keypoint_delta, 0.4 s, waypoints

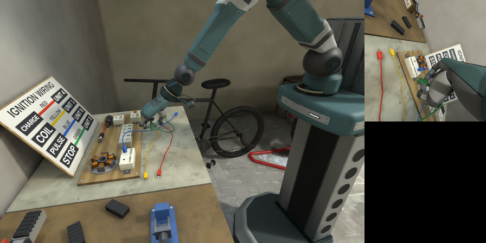R -135 381 676, -21 94 29, -88 -5 -48, 2, tips 19 34 107, 18 58 108, 7 45 63. Base. Camera 1327, -2 47 88, 100 5 0

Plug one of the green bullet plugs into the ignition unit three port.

R424525555428445556440446554t501519488i504483489m500499501 B500500500
